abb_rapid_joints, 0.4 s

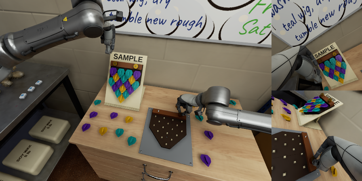R joints 49 64 -72 119 41 -45 42, 594 -197 53, 0 0 -100, 79 61 0, 0, tips 17 39 133, 17 61 134, 7 49 68, -11 47 61. L joints 74 55 -48 119 61 -97 71, 654 161 362, 0 0 -100, -100 0 0, 5, tips 17 -35 122, 19 -66 124, 7 -47 80, -11 -44 71. Torso joints 731. Base. Camera 138 7 634, 72 7 -69, 9 -100 0
T_ROB_R: MoveAbsJ [48.6,63.9,-72.2,119.2,41.0,-44.9,42.2], vmax, fine, tool0;
T_ROB_R: g_MoveTo 0.0;
T_ROB_R: Set_thumb [16.8,39.0,132.8];
T_ROB_R: Set_index [17.4,61.4,133.7];
T_ROB_R: Set_middle [7.4,48.7,68.1];
T_ROB_R: Set_ring [-10.9,46.8,60.5];
T_ROB_L: MoveAbsJ [73.7,54.8,-48.2,118.9,60.8,-97.1,71.3], vmax, fine, tool0;
T_ROB_L: g_MoveTo 4.8;
T_ROB_L: Set_thumb [17.2,-35.3,122.3];
T_ROB_L: Set_index [18.7,-65.8,124.1];
T_ROB_L: Set_middle [6.9,-46.8,80.5];
T_ROB_L: Set_ring [-10.7,-43.6,71.1];
Set_torso [730.9];
Set_base [0.0,0.0,0.0];

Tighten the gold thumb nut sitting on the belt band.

T_ROB_R: MoveAbsJ [48.9,63.9,-72.8,118.8,42.3,-43.9,40.4], vmax, fine, tool0;
T_ROB_R: g_MoveTo 1.4;
T_ROB_R: Set_thumb [14.8,31.1,133.8];
T_ROB_R: Set_index [16.0,69.5,134.8];
T_ROB_R: Set_middle [6.4,47.7,75.2];
T_ROB_R: Set_ring [-10.9,43.7,67.6];
T_ROB_L: g_MoveTo 4.7;
T_ROB_L: Set_thumb [16.9,-34.9,122.3];
T_ROB_L: Set_index [18.6,-65.8,124.1];
T_ROB_L: Set_middle [6.8,-46.8,80.6];
T_ROB_L: Set_ring [-10.6,-43.5,70.9];
Set_base [0.1,0.0,0.0];
